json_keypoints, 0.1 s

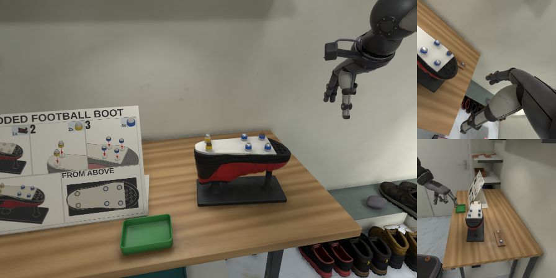R 546 -52 322, 0 0 -100, 100 0 0, 81, tips 13 -11 103, 20 89 104, 5 90 105, -8 34 55. Base. Camera 14 172 510, 88 8 -47, 9 -100 0
{"arm": {"points": [545.6, -52.0, 441.5, 495.3, -51.9, 321.5, 595.9, -51.9, 321.5], "thumb": [12.6, -10.6, 103.2], "index": [19.9, 88.9, 104.3], "middle": [5.2, 89.6, 105.3], "ring": [-8.5, 33.8, 55.3]}, "base": [0.0, 0.0, 0.000]}

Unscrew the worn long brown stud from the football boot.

{"arm": {"points": [545.8, -52.0, 441.3, 495.4, -52.0, 321.4, 596.0, -52.0, 321.3], "thumb": [12.5, -10.3, 103.3], "index": [20.0, 88.9, 104.3], "middle": [4.8, 89.6, 105.3], "ring": [-8.5, 33.8, 55.2]}, "base": [6.4, -7.9, 0.041]}
